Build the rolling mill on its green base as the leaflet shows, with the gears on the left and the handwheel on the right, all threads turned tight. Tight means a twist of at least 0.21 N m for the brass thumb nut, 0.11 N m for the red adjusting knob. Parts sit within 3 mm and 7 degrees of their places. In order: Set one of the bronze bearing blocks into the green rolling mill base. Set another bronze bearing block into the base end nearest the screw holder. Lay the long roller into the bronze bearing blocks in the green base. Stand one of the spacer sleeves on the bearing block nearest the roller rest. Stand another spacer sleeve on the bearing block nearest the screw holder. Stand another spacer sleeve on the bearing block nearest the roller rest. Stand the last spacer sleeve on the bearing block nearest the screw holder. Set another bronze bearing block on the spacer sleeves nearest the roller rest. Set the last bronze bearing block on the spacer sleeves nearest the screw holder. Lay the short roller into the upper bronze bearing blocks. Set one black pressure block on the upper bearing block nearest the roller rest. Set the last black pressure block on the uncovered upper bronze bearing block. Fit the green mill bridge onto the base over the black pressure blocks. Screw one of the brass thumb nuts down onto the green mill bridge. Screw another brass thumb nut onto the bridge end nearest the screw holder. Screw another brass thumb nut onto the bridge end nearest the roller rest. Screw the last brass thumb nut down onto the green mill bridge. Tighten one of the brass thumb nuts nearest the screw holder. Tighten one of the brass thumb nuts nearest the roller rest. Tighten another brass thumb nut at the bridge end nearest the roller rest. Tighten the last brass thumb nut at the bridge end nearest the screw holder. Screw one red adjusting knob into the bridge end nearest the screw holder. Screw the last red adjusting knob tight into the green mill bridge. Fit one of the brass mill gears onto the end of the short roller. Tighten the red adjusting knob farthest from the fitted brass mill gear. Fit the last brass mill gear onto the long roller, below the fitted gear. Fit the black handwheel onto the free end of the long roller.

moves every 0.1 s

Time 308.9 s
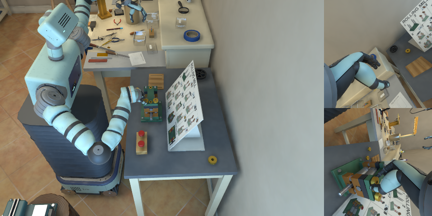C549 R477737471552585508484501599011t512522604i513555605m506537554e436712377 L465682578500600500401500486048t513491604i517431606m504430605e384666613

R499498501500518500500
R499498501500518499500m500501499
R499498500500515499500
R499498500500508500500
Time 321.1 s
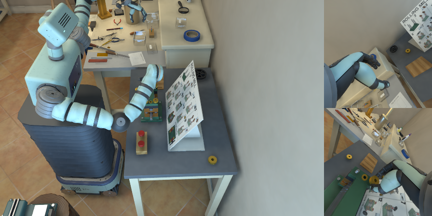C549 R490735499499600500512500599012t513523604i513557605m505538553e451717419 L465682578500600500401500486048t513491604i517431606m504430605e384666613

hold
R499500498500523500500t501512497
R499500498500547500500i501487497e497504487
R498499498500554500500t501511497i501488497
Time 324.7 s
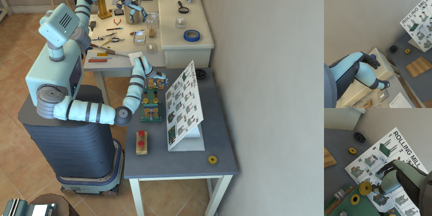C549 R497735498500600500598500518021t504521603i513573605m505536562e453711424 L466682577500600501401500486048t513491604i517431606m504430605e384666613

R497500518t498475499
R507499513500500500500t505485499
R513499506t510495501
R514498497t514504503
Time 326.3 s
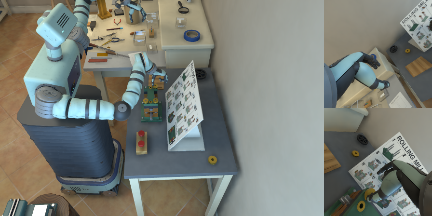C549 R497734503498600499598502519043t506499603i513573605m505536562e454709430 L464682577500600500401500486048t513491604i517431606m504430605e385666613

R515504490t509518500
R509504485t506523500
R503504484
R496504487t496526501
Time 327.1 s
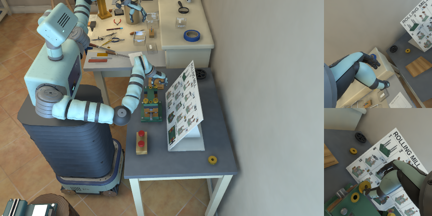C549 R497734497498600500598502519038t521504604i513573605m505536562e453711424 L465682578500600500401500486048t513491604i517431606m504430605e385666613

Rt490517499
Rt490517499
Rt491517499
hold
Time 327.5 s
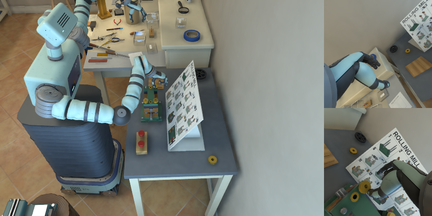C549 R497734497499600500598501519032t511510604i513573605m505536562e453711423 L465682578500600500401500486048t513491604i517431606m504430605e385666613

Rt499507499
Rt503492501
Rt505486502
R497498499t505487501
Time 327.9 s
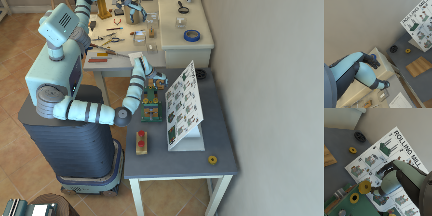C549 R497736497500600499598500519024t508518603i513573605m505536562e453712423 L465682578500600500401500486048t513491604i517431606m504430605e384666613

Rt505489501
Rt506492500
R498499502t506493500
R493499507t506495500
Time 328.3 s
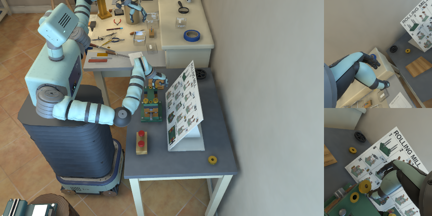C549 R497736496500600499598500519037t510505604i513573605m505536562e453712423 L465682577500600500401500486048t513491604i517431606m504430605e384666613

R491499511t506498500
R496498514t507501500
R504498514t506504500
R510498509t503506501
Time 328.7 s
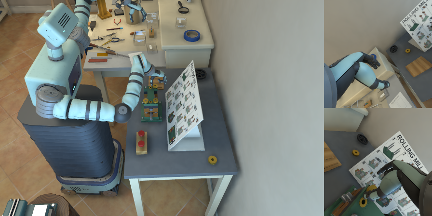C549 R495736502500600499598500519042t516500604i513573605m505536562e453711428 L465682578500600500401500486048t513491604i517431606m504430605e384666613

R513499501t500506501
R513499493t498506501
R509498487t496505500
R501498483
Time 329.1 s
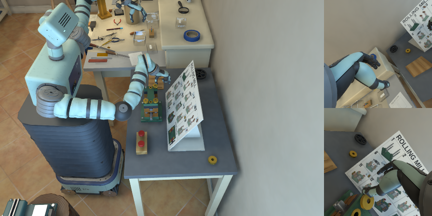C549 R501736502500600500598500519035t523507605i513573605m505536562e454710429 L465682578500600500401500486048t513491604i517431606m504430605e384666613

R494499483t490501500
R488499487t490495500
R483500494t488489500
R482500503t491484500
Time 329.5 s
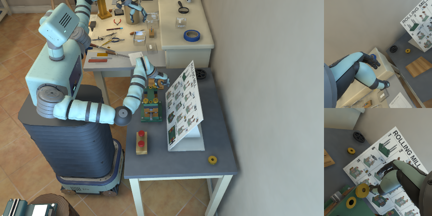C549 R499736497500600500598500518024t511518604i513573605m505536562e453712423 L465682577500600500401500486048t513491604i517431606m504430605e384666613

R485499511t496483500
R493499516t501486500
R502499516t506492500
R509499510t509498501
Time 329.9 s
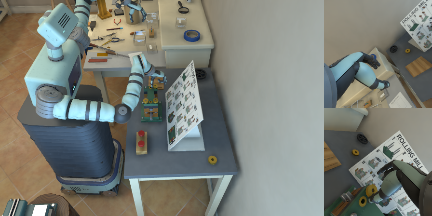C549 R495736501500600499598500519043t502499603i513573605m505536562e453711428 L465682577500600500401500486048t513491604i517431606m504430605e384666613

R514499503t511504501
R515499494t507509501
R512499487t501512501
R504499482t495513501
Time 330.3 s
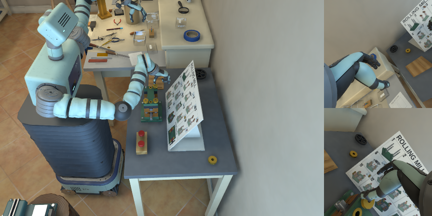C549 R501736502500600500598500519044t525498603i513573605m505536562e453710429 L465682578500600500401500486048t513491604i517431606m504430605e384666613

R496499481t491512501
R489499484t483509501
R487500488
R490500492t477491501
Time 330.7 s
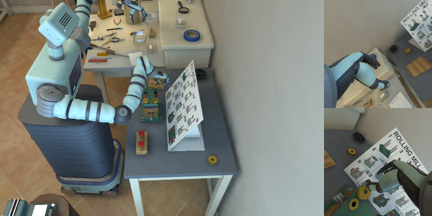C549 R499735498500600500598500518017t525525602i513573605m505536562e453711424 L465682578500600500401500486048t513491604i517431606m504430605e385666613

Rt481481501
Rt481476501
Rt486475500
Rt497486500
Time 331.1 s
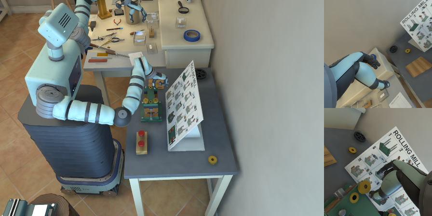C549 R497736496500600500598500518033t505509603i513573605m505536562e453712423 L465682577500600500401500486048t513491604i517431606m504430605e384666613

R500499498t507504501i500496500
R506499493t510512502i500495500
R509499490t508512501i500495500
R504499492t504503500i500495500
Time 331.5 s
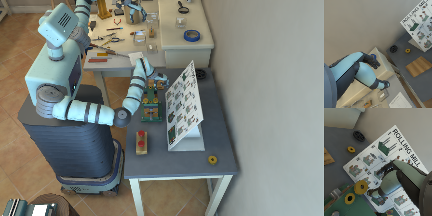C549 R499736495500600499598500519031t510509604i513569605m505536562e453712422 L465682578500600500401500486048t513491604i517431606m504430605e384666613

R495498496t502502500i500495500
R486498498t501502500i500497500
R482498499t500503500
R482498502t500503500i500496500
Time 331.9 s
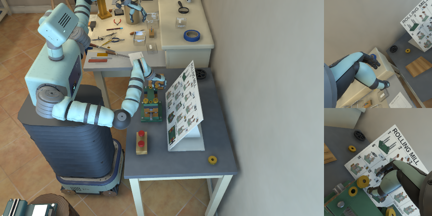C549 R495736494500600500598500519025t513513604i513564605m505536562e453713420 L465682578500600500401500486048t513491604i517431606m504430605e384666613

R484499506498495500500t499500500i500499500
R488499508493480498500t500501500
R492499508489467495500
R493499508488462493500i500501500
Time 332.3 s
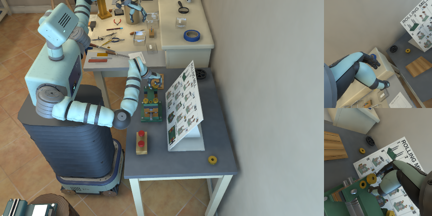C549 R491736497504600492592500539023t513514604i513563605m505536562e453713420 L465682578500600500401500486048t513491604i517431606m504430605e384666613

R494499507488461492500
R495500503490461490500
R496500499492461488500
R496500497494461487500
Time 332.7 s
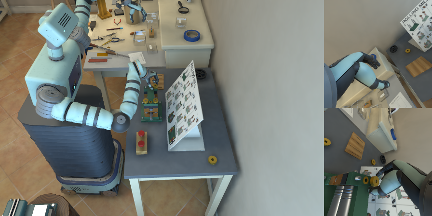C549 R489736499529594485547500588023t513515604i513563605m505536562e452714415 L465682578500600500401500486048t513491604i517431606m504430605e384666613

R496500497495461487500
R497500496497462486500
R498500496500466487500
R499500498500481493500
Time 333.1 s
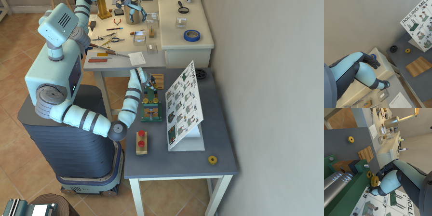C549 R489737498552586504493500600023t513515604i513564605m505536562e449718407 L465682578500600500401500486048t513491604i517431606m504430605e384666613

R499499499500494498500
hold
hold
Rt500504500i500496500
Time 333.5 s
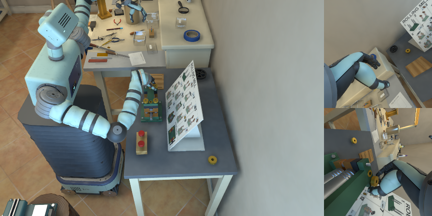C549 R489737499553585507487500599023t513515604i513564605m505536562e449718406 L465682578500600500401500486048t513491604i517431606m504430605e384666613

Rt500505500i500495500
Ri500495500
Rt500504500i500495500
Rt500504500i500497500
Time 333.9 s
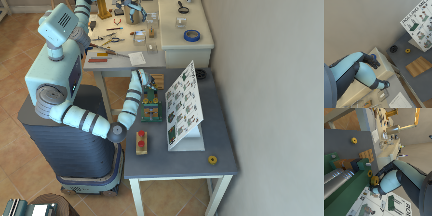C549 R489737498553585507487500599016t513519604i513559605m505536562e449718406 L465682578500600500401500486048t513491604i517431606m504430605e384666613

Rt500504500i500500499
Rt500501499i500497499
Rt501516495i502481494m500500499
Rt503529488i505469487m500500497
Rt504536482i507463480
Ri507464481m500500497
Rm500500497
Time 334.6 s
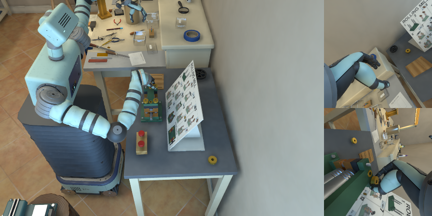C549 R489737499553585507487500599011t512523604i513556605m505537559e449718406 L465682578500600500401500486048t513491604i517431606m504430605e384666613

Rt505535482
Rm500500497
hold
R499498499500503500500
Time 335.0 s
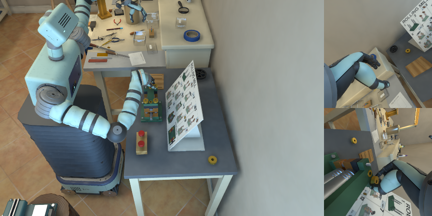C549 R489737499553585507488500599011t512523604i513556605m505537555e449718406 L465682578500600500401500486048t513491604i517431606m504430605e384666613

R499498500500509500500m500501498
R499498500500514499500
R499498500500517499500
R499498501499517500500
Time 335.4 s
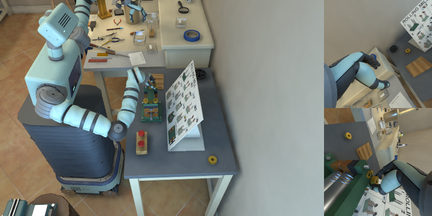C549 R489737499553585495509500600011t511523604i514556605m505538553e449718408 L465682578500600500401500486048t513491604i517431606m504430605e384666613

R499498501499517500500
R499498500500515500500
R500499499500509500500
R501499498
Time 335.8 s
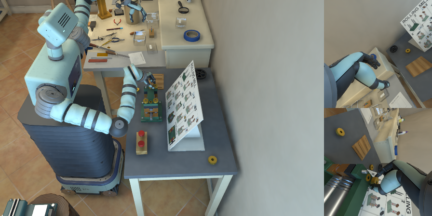C549 R488737499551585486526500596011t512523604i514555605m505538553e450718413 L465682578500600500401500486048t513491604i517431606m504430605e384666613

Rt507536482m500500499
hold
R501499498500502499500
R501499498500508500500
R501499499499512500500
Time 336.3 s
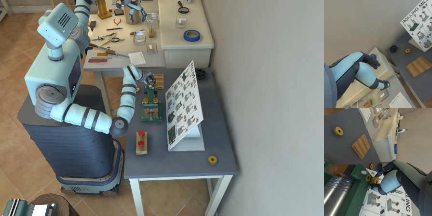C549 R488737499551585485529499596011t512523604i514555605m505538552e450718414 L465682578500600500401500486048t513491604i517431606m504430605e384666613

R502499498499509500500
hold
R501499497
hold
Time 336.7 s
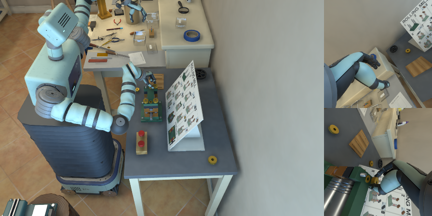C549 R488737499549585480538500592011t512523604i514555605m505538552e451718416 L465682578500600500401500486048t513491604i517431606m504430605e384666613

R502499497500502499500
R502499498500509500500
R502499498499513500500
R502499498499509500500
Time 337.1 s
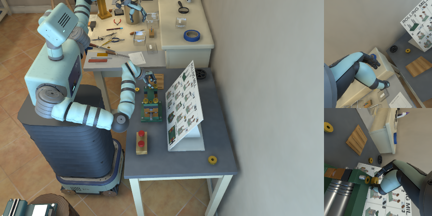C549 R488737500546585474549500587011t512523604i514554605m505538552e451718419 L465682578500600500401500486048t513491604i517431606m504430605e384666613

hold
Rt508536481i505467482
hold
R501499497500502500500
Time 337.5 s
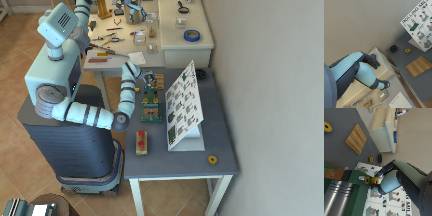C549 R488737500546585474550500587011t513523604i514555605m505538552e451718420 L465682578500600500401500486048t513491604i517431606m504430605e385666613

R501499497500509500500
R502499498499513500500
R503499497499509499500
Rt501529485
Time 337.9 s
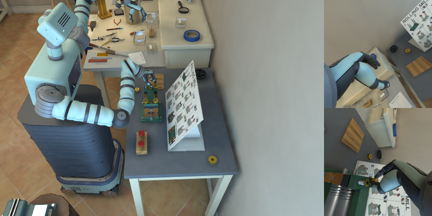C549 R488736500543585468560500580005t518528603i514552604m505538552e451718424 L465682578500600500401500486048t513491604i517431606m504430605e385666613

hold
hold
R500499498500500500500
hold
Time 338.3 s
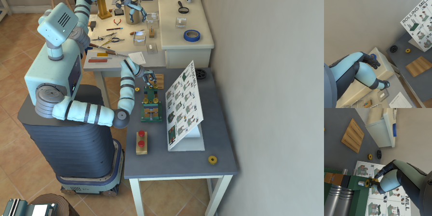C549 R488736501542585468560500580004t518528603i514552604m505538552e451718424 L465682578500600500401500486048t513491604i517431606m504430605e385666613

hold
hold
R499498499
Rt500529484
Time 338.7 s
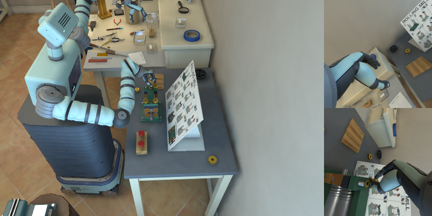C549 R488736501542585468560500580004t518528603i514552604m505538552e451717425 L465682578500600500401500486048t513491604i517431606m504430605e385666613

hold
hold
R499498499
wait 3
Rt500529485
Rt499526488i505473486m500500501
Rt497511496i502489495m500499504
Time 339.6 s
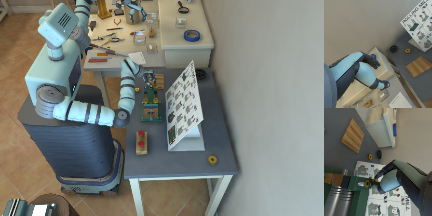C549 R488736501542585468560500580004t517528603i514551604m505537553e451717425 L465682578500600500401500486048t513491604i517431606m504430605e384666613

Rt496492501i500507500m500499508
Rt495487502i499512501m500499506
Rt495485502i499515502
Rt496488501i499509501m500500503
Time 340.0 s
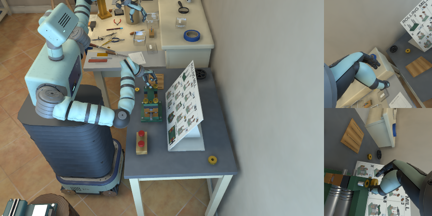C549 R488736501542585468560500580019t513517605i513562605m505536559e451717425 L465682578500600500401500486048t513491604i517431606m504430605e384666613

Rt499496500i500502500
Rt500501500
hold
hold
R499484499499500502500t501497500i500503500
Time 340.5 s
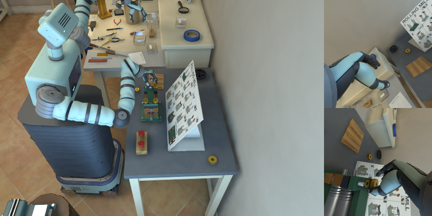C549 R488735501542585468560500580023t512515605i513564605m505536562e451717425 L465682578500600500401500486048t513491604i517431606m504430605e384666613

R498474502497499506500
R487489518494495516500t500497500i500503500
R475512534493491524500
R471528536499490524500
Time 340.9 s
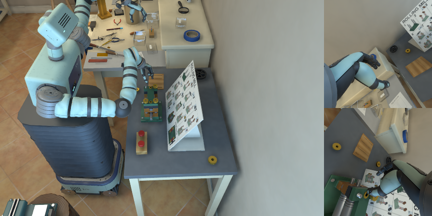C549 R480735511521591464549522584028t513511605i513567605m505536562e452711436 L465682578500600500401500486048t513491604i517431606m504430605e384666613

R471538529508491521500
R471543521517490517500
R472544517522488513500e483544484
R474539517519486508500e484535487
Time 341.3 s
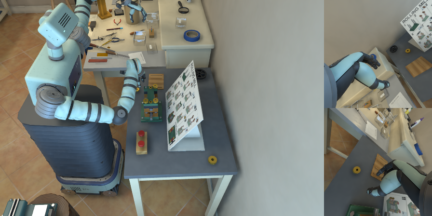C549 R469753521504599485532513594028t513511605i513567605m505536562e446726436 L465682578500600500401500486048t513491604i517431606m504430605e384666613

R477532518513485505500
R483526515508487503500
R490520510504491501500
R494513504
